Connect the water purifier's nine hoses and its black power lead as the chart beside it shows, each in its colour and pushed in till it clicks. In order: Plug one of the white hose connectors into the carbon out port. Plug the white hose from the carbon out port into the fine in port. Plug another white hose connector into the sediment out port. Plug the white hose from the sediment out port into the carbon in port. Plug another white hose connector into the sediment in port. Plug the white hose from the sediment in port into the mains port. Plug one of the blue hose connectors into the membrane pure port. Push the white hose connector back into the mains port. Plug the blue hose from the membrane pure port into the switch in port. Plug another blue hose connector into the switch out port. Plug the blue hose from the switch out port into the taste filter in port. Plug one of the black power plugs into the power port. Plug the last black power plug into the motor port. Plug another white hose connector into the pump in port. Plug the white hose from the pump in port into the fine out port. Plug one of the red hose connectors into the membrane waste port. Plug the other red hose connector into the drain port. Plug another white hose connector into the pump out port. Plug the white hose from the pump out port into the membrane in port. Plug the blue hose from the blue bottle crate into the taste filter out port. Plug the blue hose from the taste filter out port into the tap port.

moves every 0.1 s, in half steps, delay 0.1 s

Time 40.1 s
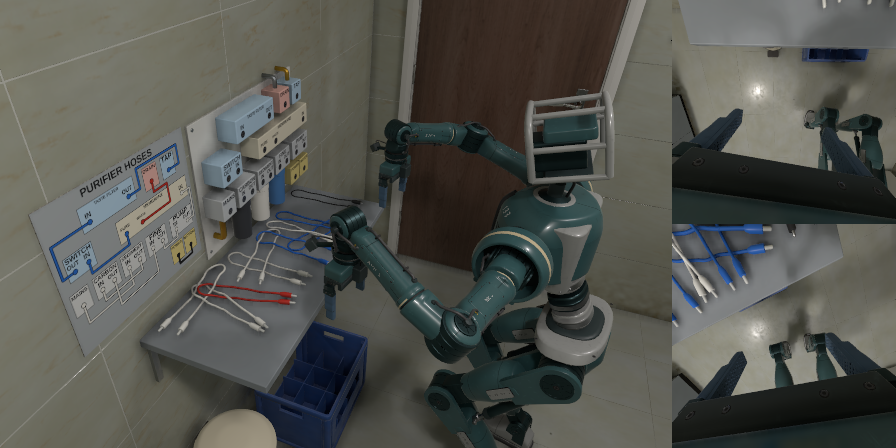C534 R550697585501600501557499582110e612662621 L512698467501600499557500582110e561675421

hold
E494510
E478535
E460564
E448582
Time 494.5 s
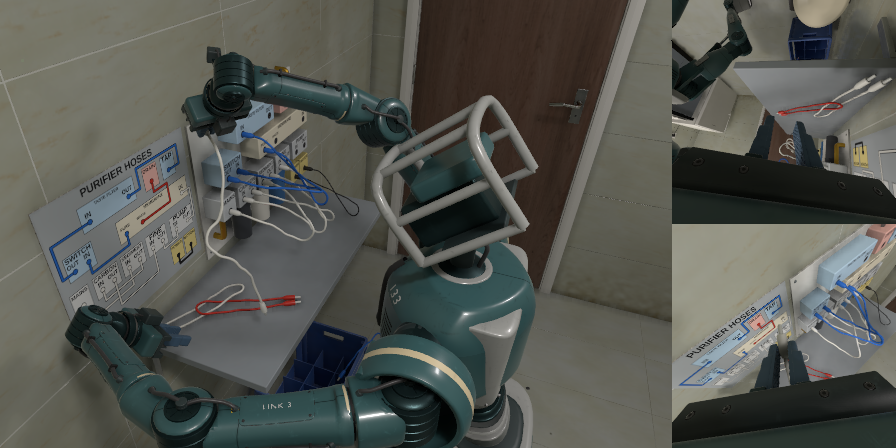C534 R439599483455567559579500561013e527592478 L427696438550567554426500568028e454655358

L503500501
L513506510504502498500
L524516521507504495500
L537526532511506489500
L549530540514508486500
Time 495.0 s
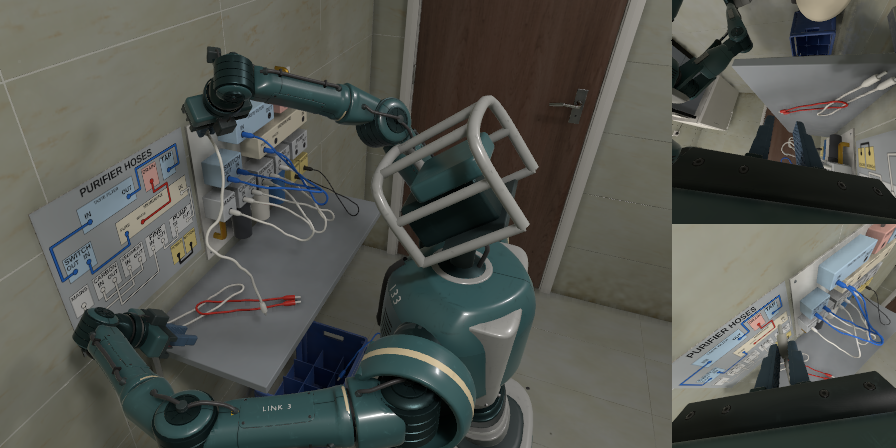C534 R439599483455567559579500561013e527592478 L431699442554563556428500570028e454659358

L559536547515510485500
L565538551515512485500
L562534550513510484500
L557526548512508486500
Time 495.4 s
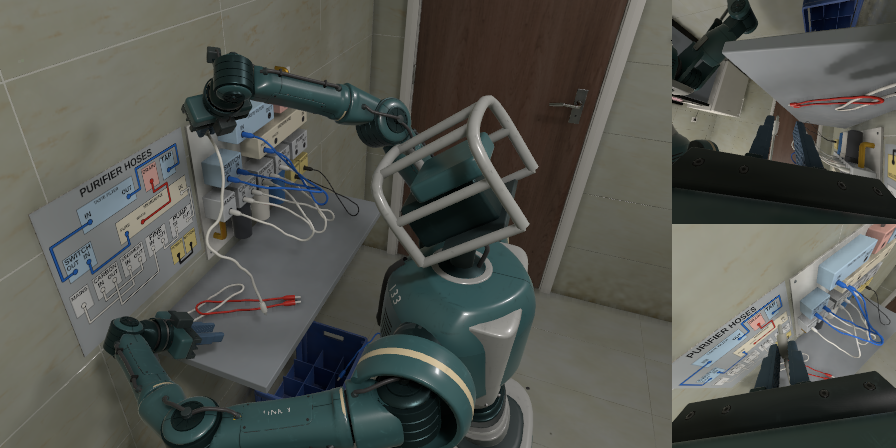C534 R439599483455567559579500561013e527592478 L443706451564551557433500575028e455666362

L546510537509504490500
L534500525505502496500
L520496516
L510498509502502499500
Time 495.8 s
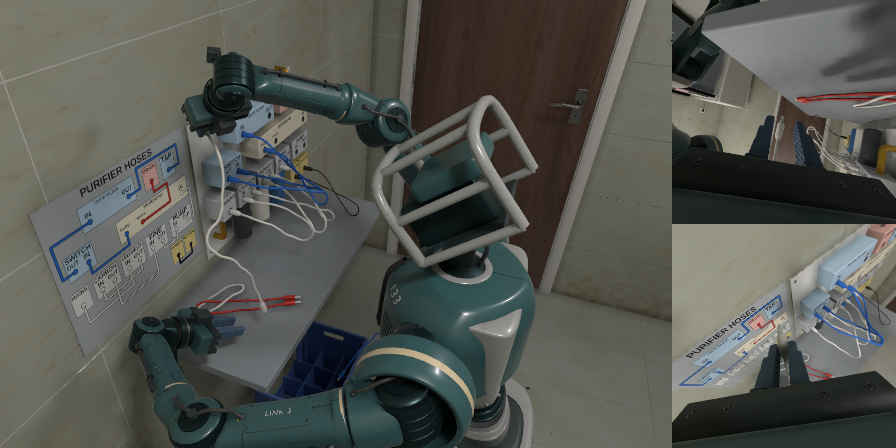C534 R439599483455567559579500561013e527592478 L452708459568544558436500576028e456672366

hold
hold
hold
hold
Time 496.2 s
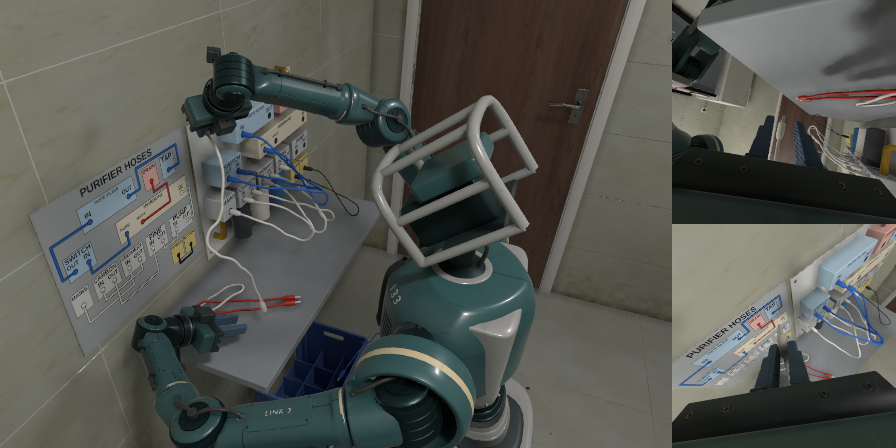C534 R439599483455567559579500561013e527592478 L453708459569544558436499577028e456672366

hold
hold
hold
hold
L511496511499498503500
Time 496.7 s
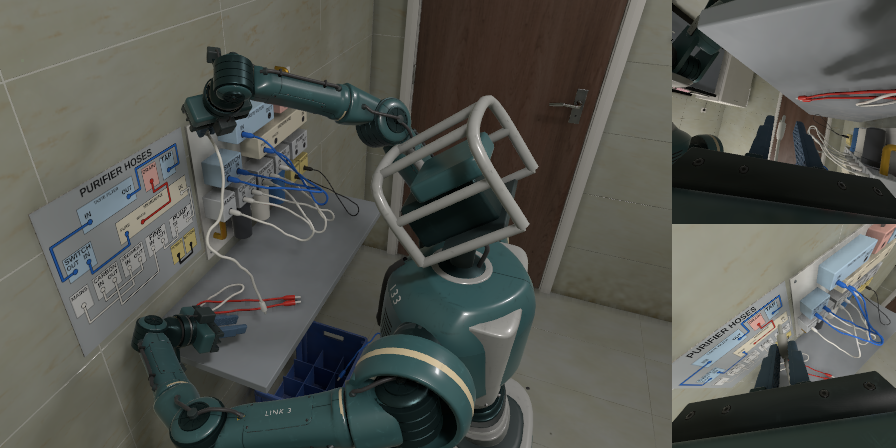C534 R439599483455567559579500561013e527592478 L453708459569544558436500577028e456672366

L522490521498498505500
L531486528499500507500
L535486531499500507500
L530490526
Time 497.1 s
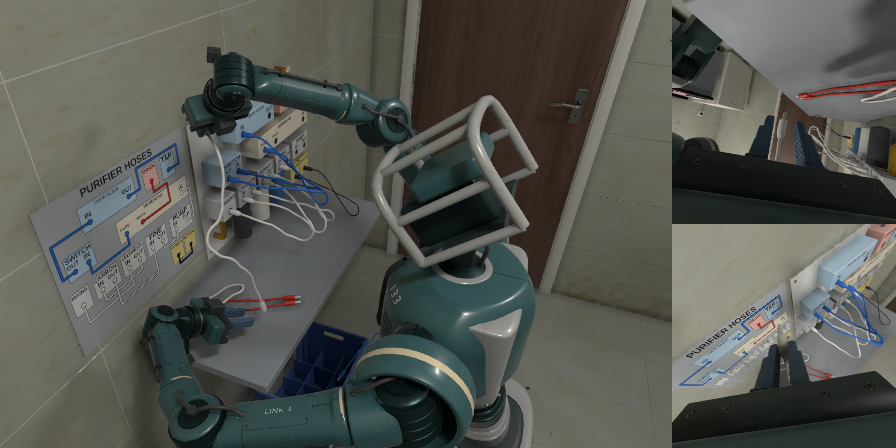C534 R439599483455567559579500561013e527592478 L458706464567547558436498577028e456671366

L524494521499498503500
L514496514
L507498506
L501500502
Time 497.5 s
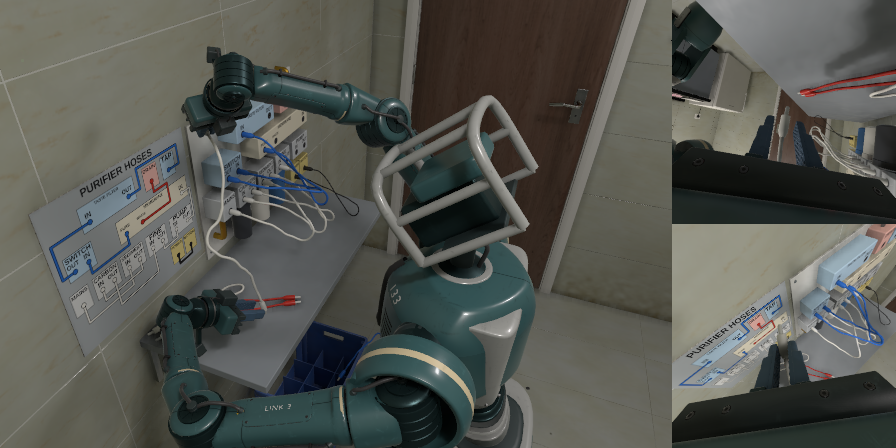C534 R439599483455567559579500561013e527592478 L462704468566549558435497576028e456670367

hold
hold
hold
hold
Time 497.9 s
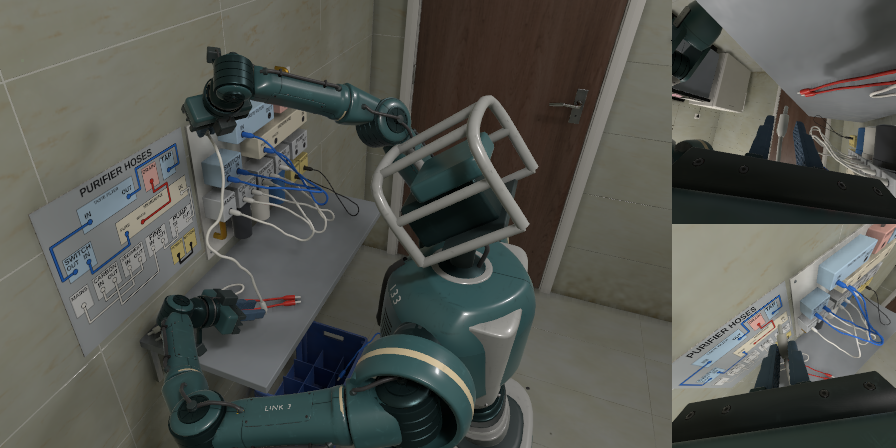C534 R439599483455567559579500561013e527592478 L462704468566549558435497576028e456670368

hold
hold
hold
hold
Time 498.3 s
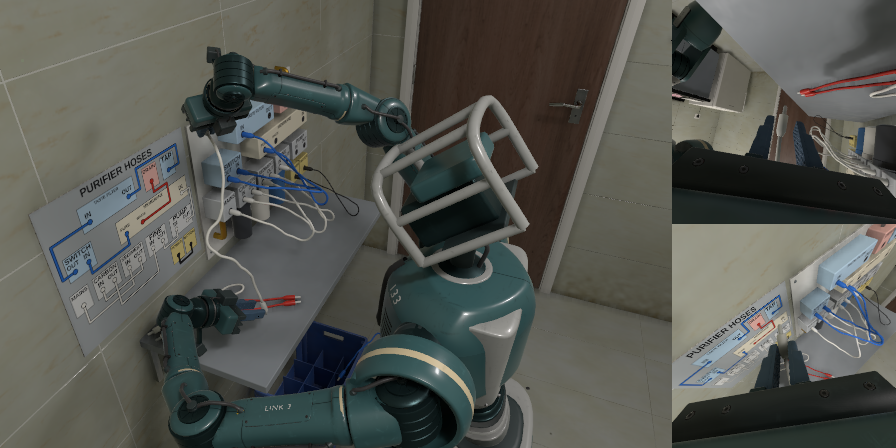C534 R439599483455567559579500561013e527592478 L462704468566549558435497576028e456670368

hold
hold
hold
hold
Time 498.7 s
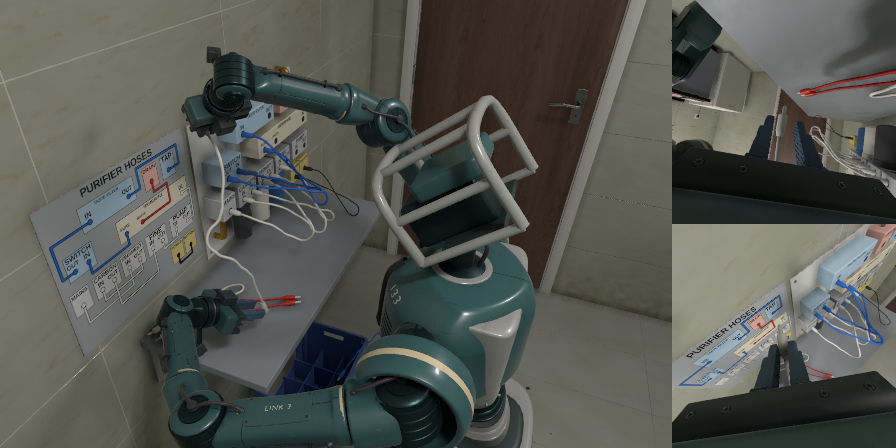C534 R439599483455567559579500561013e527592478 L462704468566549558435497576028e456670368

hold
hold
hold
hold
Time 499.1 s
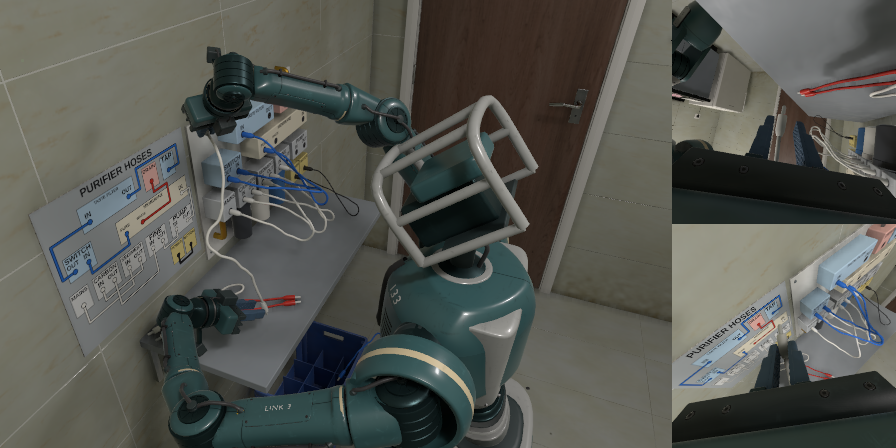C534 R439599483455567559579500561013e527592478 L462704468566549558435497576028e456670368

hold
L510500504502502499500
L519498509501502497500
L521498513501502497500
L515498511
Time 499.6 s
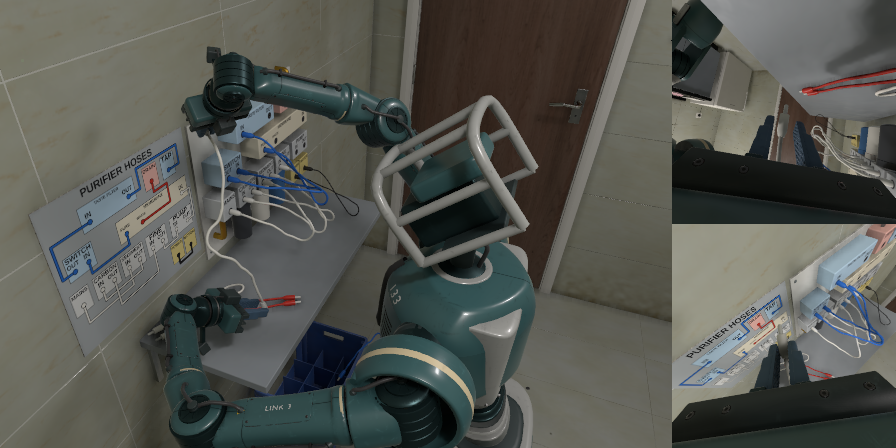C534 R439599483455567559579500561013e527592478 L465704470567547558436497577028e456670369

hold
L503500501
hold
L500500500500500500472
hold
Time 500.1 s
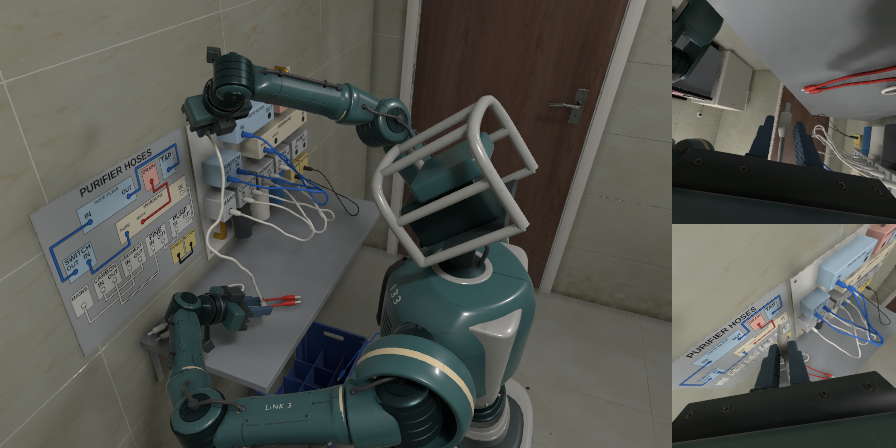C534 R439599483455567559579500561013e527592478 L466704470567547557436497577028e456670369

hold
hold
hold
hold
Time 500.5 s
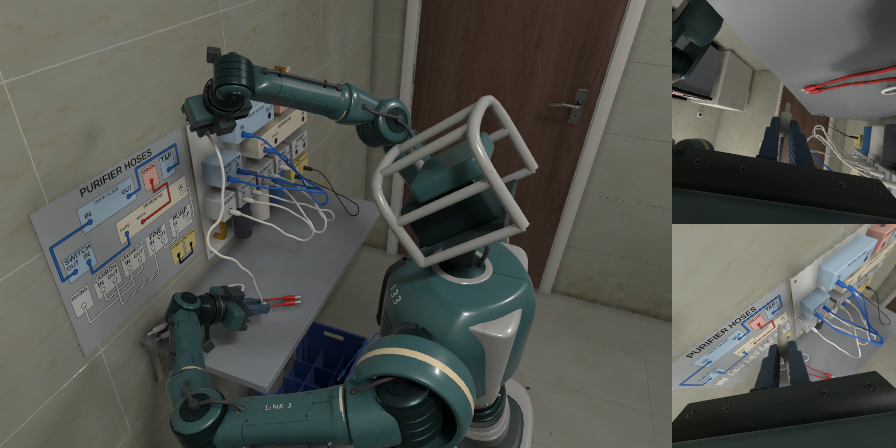C534 R439599483455567559579500561013e527592478 L466704470567547557436497577013e456670369

hold
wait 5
R514510498497498497500 L501492493497504503500
R531524496493492494500 L505484485493508509500
R547536493488488492500 L507476475489512515500
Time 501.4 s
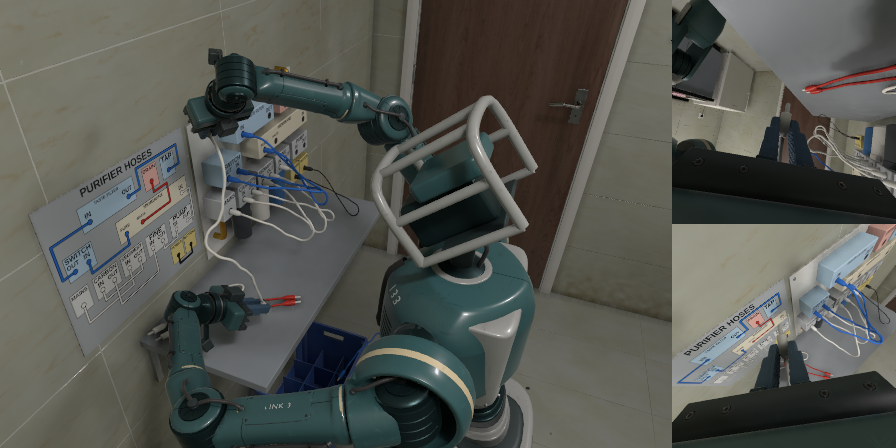C534 R442601483455569556578500563013e530590482 L466702469567550554438497579013e455668369

R559546491486484488500 L511470469487516516500
R570554486485482485500e554486568 L511462463486520519500
R580560484482480482500e557492569 L509458459486522523500
R584562484481480480500 L510456457485524526500
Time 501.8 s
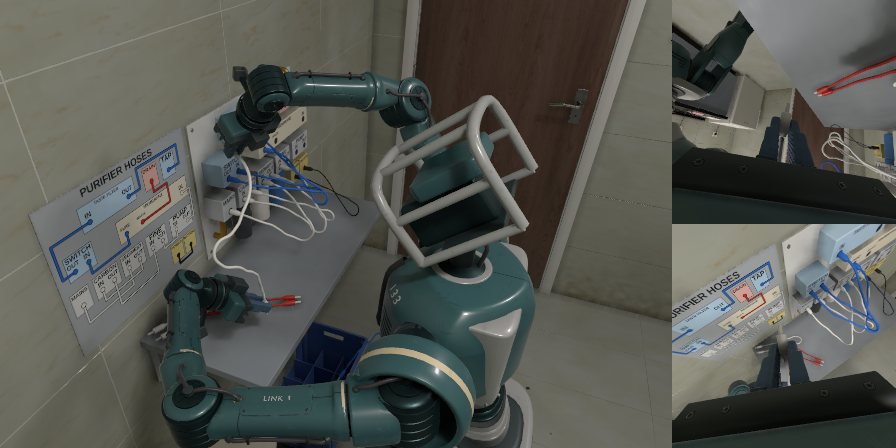C534 R457612480455579542569500573013e542587497 L468695461565565540450497586013e454658367

R584564484483478479500 L510458457485524526500
R583564485485478478500 L508458458487522525500
R584562484484478478500e539518557 L508456458489522526500
R584562484484478478500e537518554 L509454459489524526500
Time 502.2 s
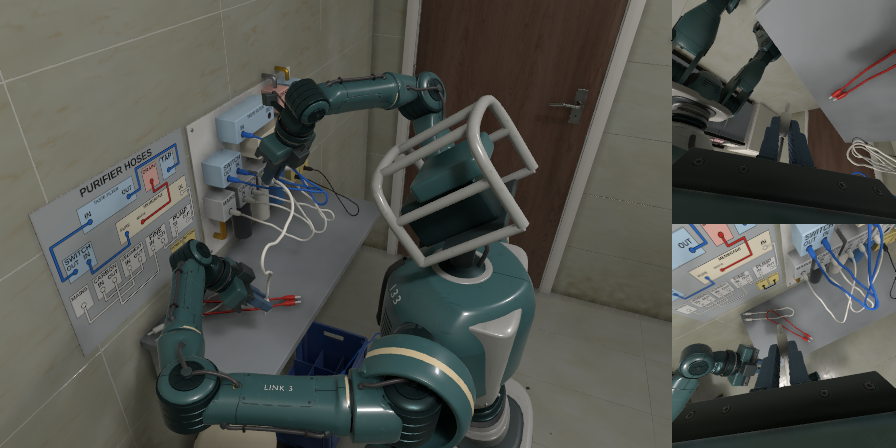C534 R473624477460587528557500582013e549589508 L470687453557578524464498593013e454649366

R584560484486480478500e531522550 L509456459490524528500
R576556486489482479500e525524544 L507456460492524527500
R566550488490482480500e521524535 L507456458494524526500
R553538491491486484500 L507454458494522528500
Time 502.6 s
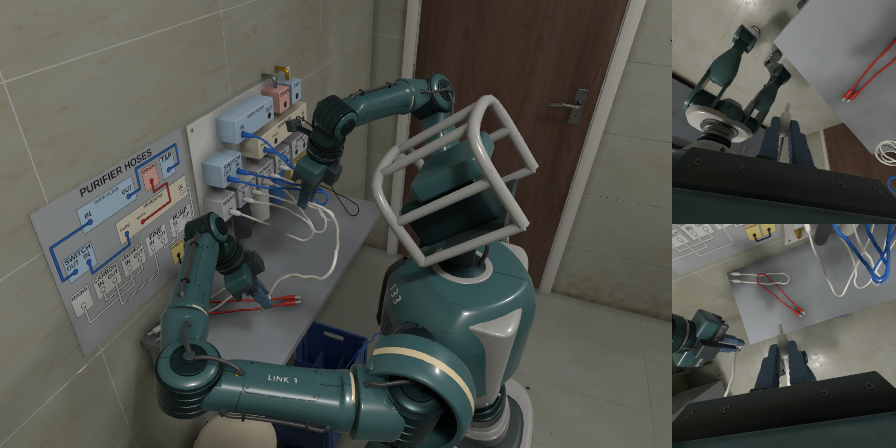C534 R491638474472595513543500590013e558595521 L472676443541591509483498599013e456636364

R541528494495490489500 L505454461495522530500e515450483
R522516495 L505454461497524529500e516450480
R507504497499498498500 L505454461498524527500
R500500500499500498500 L505454461498522527500
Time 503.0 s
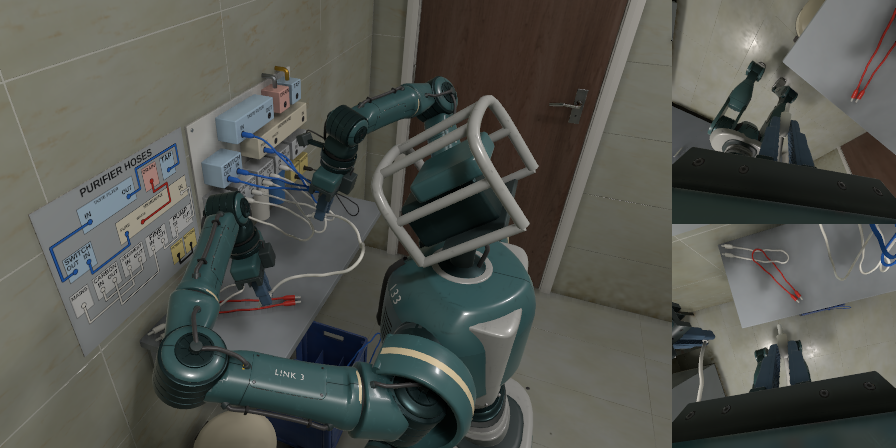C534 R497642473476597510539500592013e559597523 L473666435521598502501498600013e459626360

L504454464501522528500
L505452465503524529500
L506452463503524529500
L506452463503522529500
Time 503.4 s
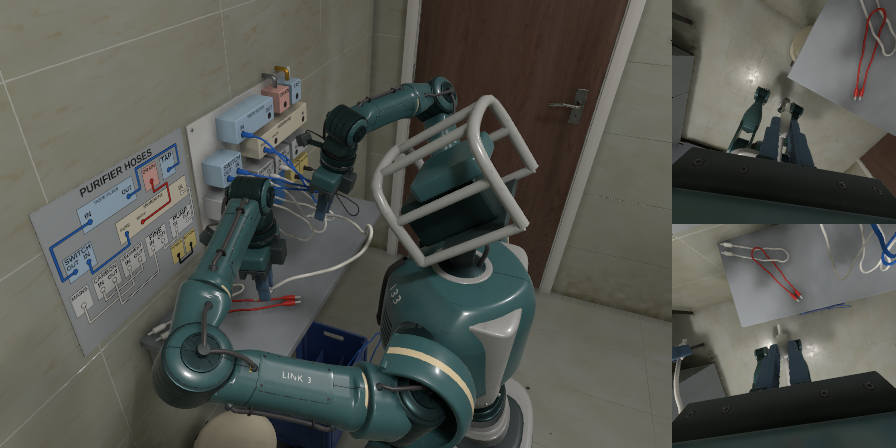C534 R497642473477597510539500592013e559597523 L474658428502600501516498599013e462621355

L505452465504522526500
L505456470505520524500
L505462474507518521500
L502470480505514517500e518484471
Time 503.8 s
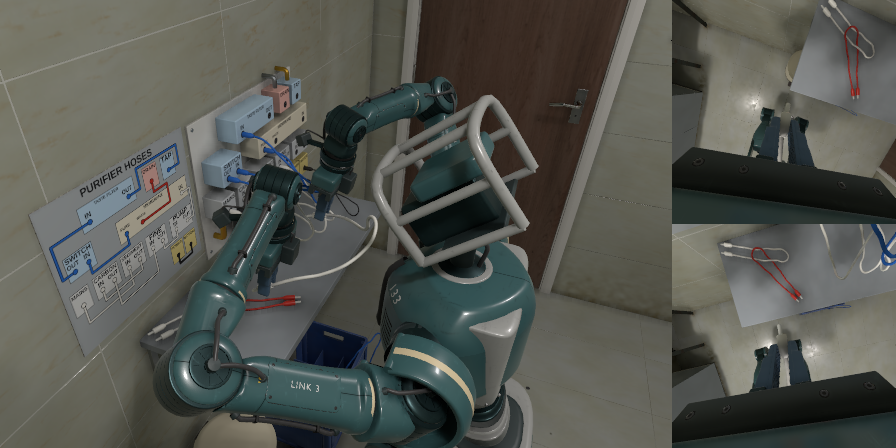C534 R497642473476597510539500592013e559597523 L475648421483598507532499595013e466616348

L503478486504512514500e520482474
L503488492
L501496497
hold
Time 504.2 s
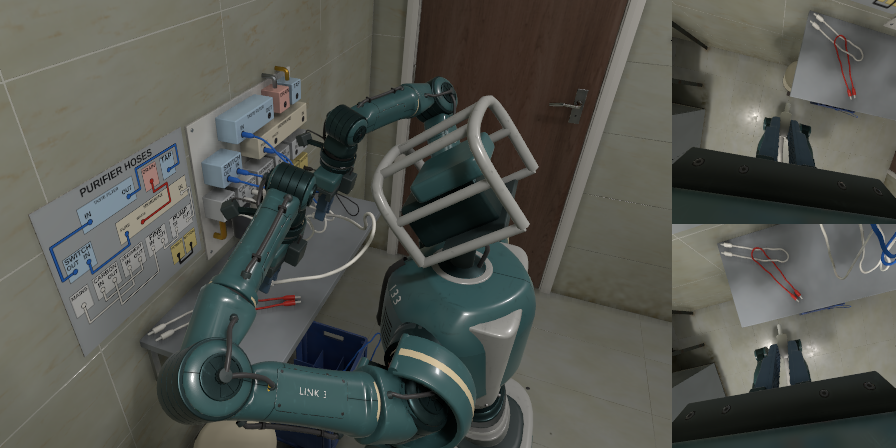C534 R497642473476597510539500592013e559597523 L476644418476597510538500592013e469613343

hold
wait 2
B500499500
B500496500
B501493500
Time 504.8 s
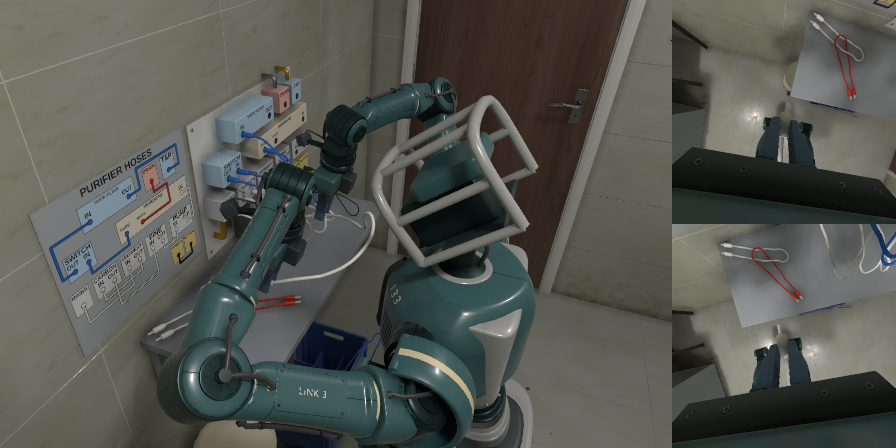C534 R497642473476597510539500592013e559597523 L475644418476597510538500592013e469613344

B501491500
B501488500
B502485500
B502483500
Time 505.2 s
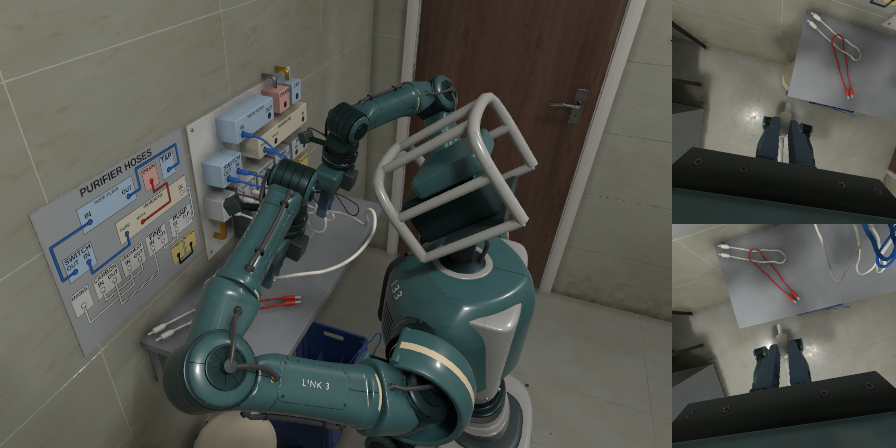C534 R498642477477597510539500592013e561597529 L477644422476597510538500592013e471613349

B502481500
B502478501
B503476501
B503474500
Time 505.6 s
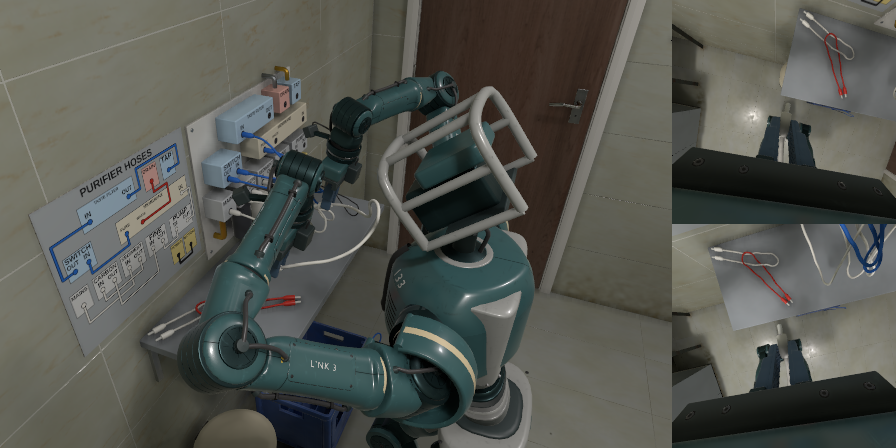C534 R501642486476597510539500592013e563597538 L479644431476597510538500592013e473613358

B503472500
B503470500
B503468500
B504466500
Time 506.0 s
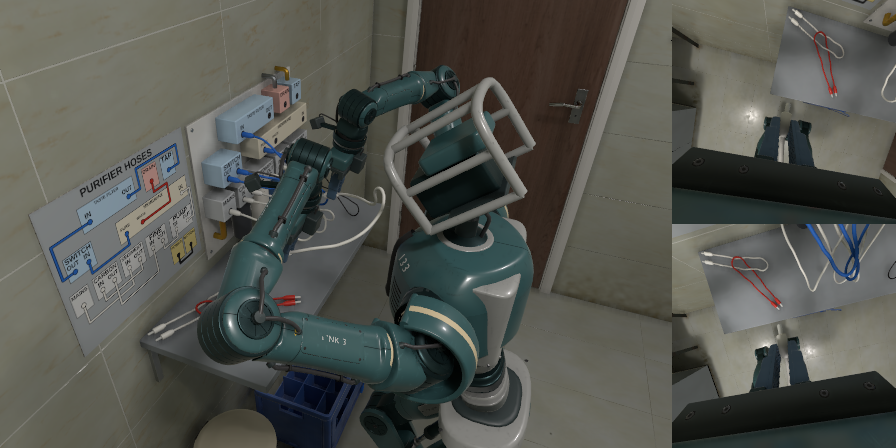C534 R503642496476597510539500592013e566597546 L482644441476597510538500592013e476613366

B504465501
B504464501
B504463501
B504461500
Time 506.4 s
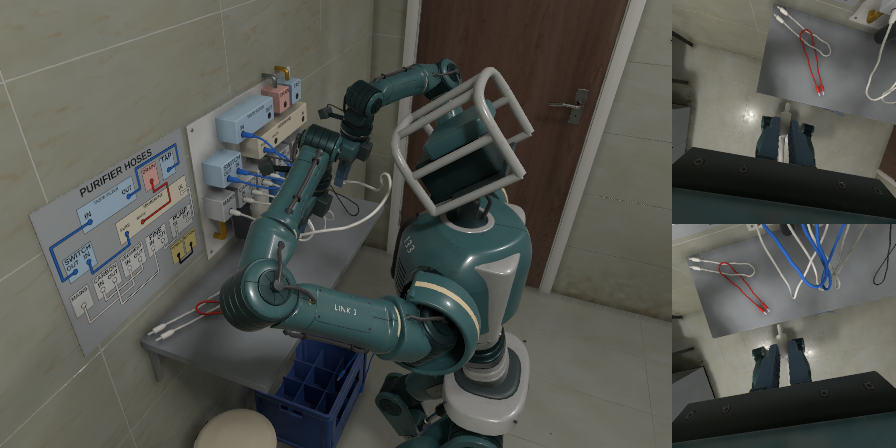C534 R508642512476597510539500592013e570597565 L487644457476597510538500593013e481613385

B504460500
B504460500
B505460501
B505460501
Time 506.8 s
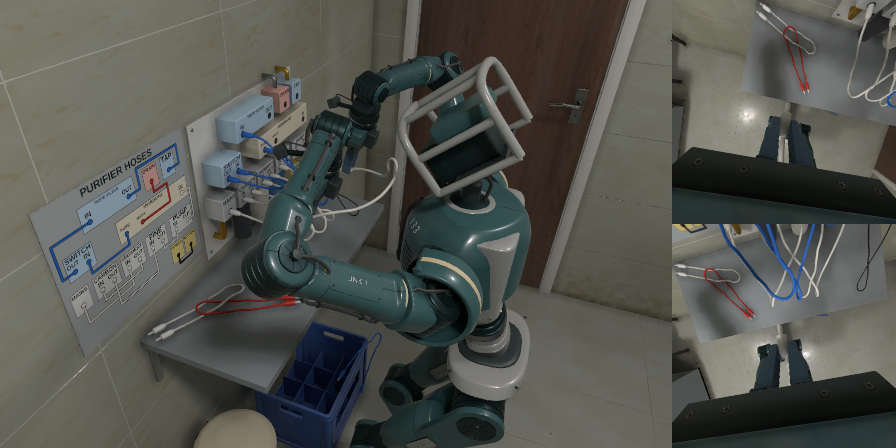C534 R513642529476597510539500592013e575597582 L491644474476597510538500593013e486613401

B504460500
B504460500
B504460500
B504460501
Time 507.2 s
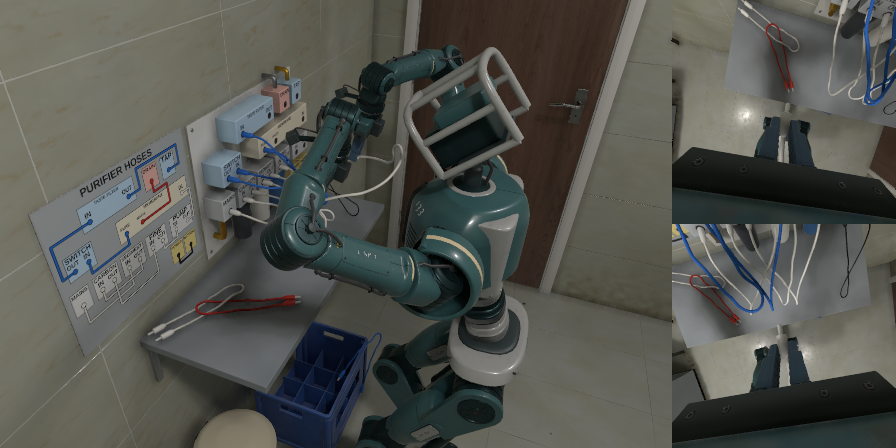C534 R517642546476597510538500592013e580597598 L496644491476597510538500593013e491613418

B504461501
B504462500
B504463500
B504464500
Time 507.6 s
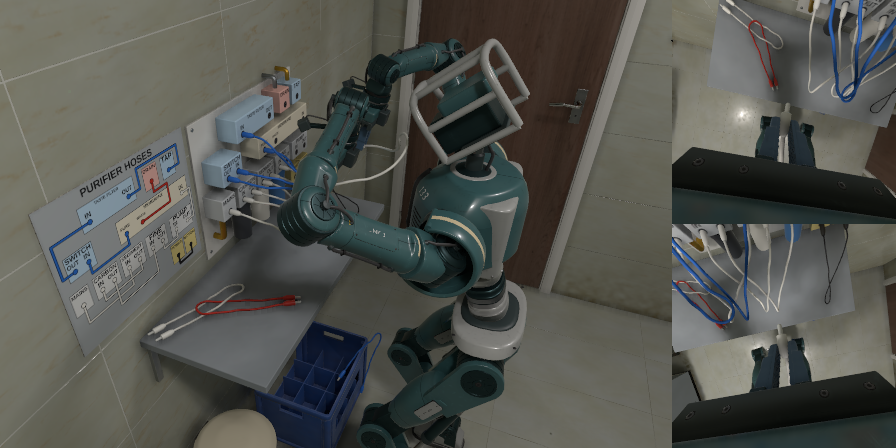C534 R521642560476597510538500592013e583597610 L500644505476597510538500593013e494613430

B504466501
B504467501
B504469500
B503471500
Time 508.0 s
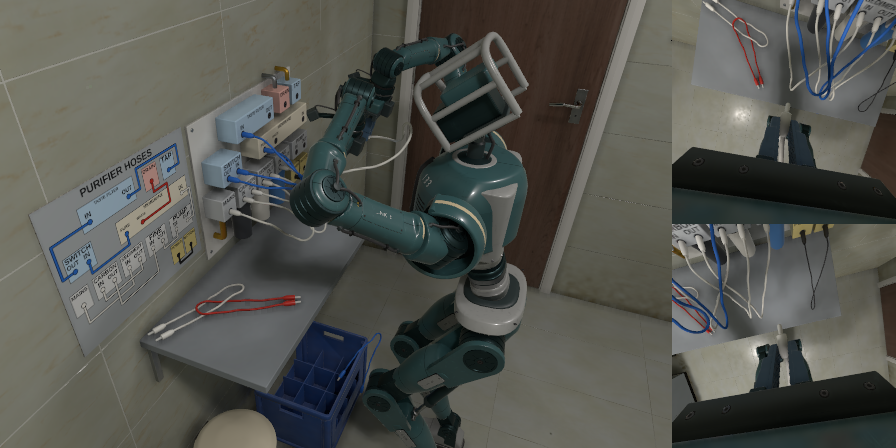C534 R525642576476597510538500592013e588597628 L504644521476597510537500593013e499613448

B503473500
B502475500
B502477500
B502479501
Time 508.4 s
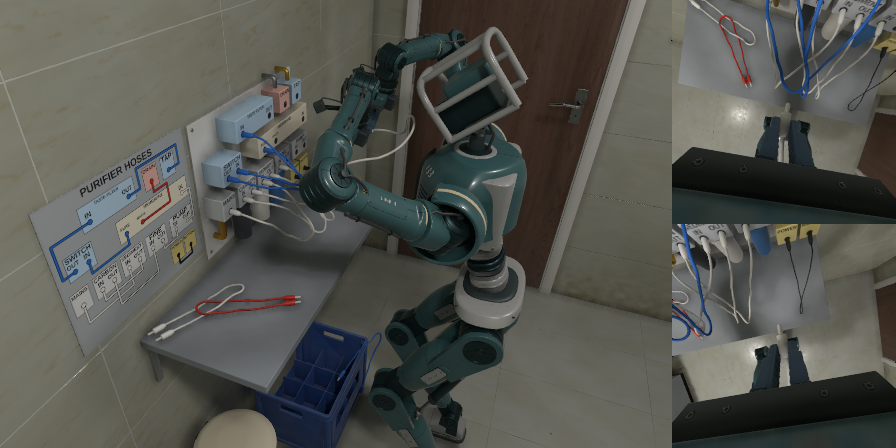C534 R528642586476597510538500592013e590597636 L507644531476597510537500593013e501613456

B502481501
B502484500
B502487500
B501490500
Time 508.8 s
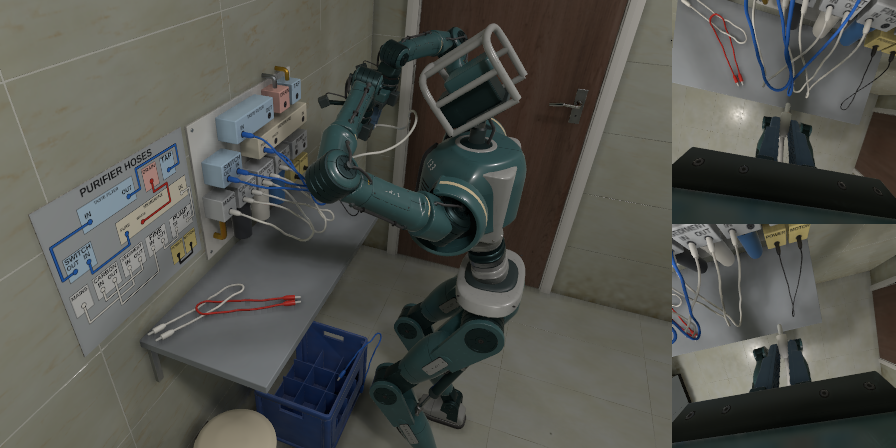C534 R530642594476597510538500592013e592597644 L509644539476597510537500593013e504613464

B501492500
B501495500
B500497500
hold
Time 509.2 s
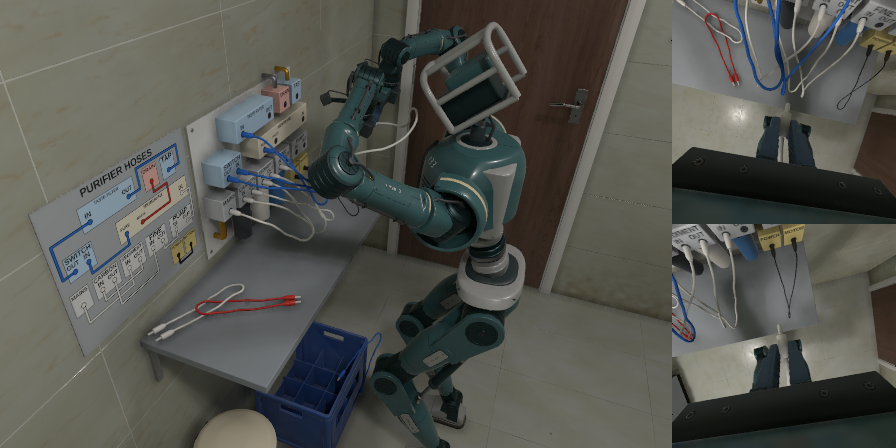C534 R531642597476597510538500592013e593597648 L510644542476597510537500593013e505613467

hold
hold
hold
hold
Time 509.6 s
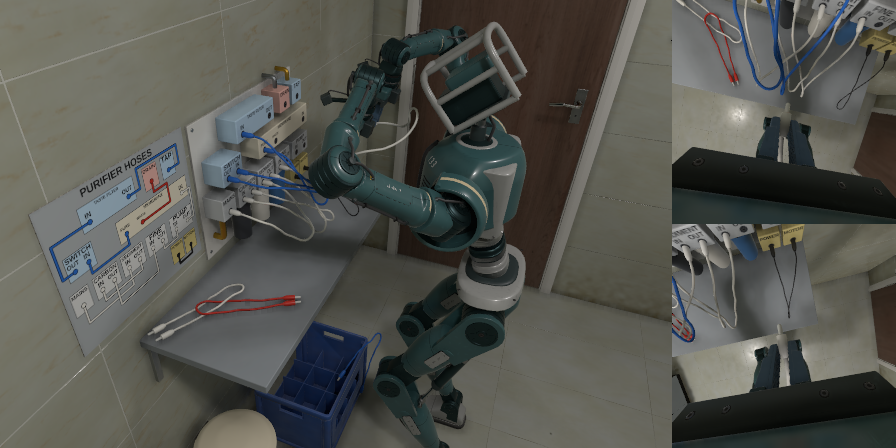C534 R531642597476597510538500592013e593597648 L510644542476597510537500593013e505613467

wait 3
R498502501
R490512506501498502500 L497508503502502506500
R476524516502498506500 L493516509505504513500
R465536525504496509500 L494526513508506520500
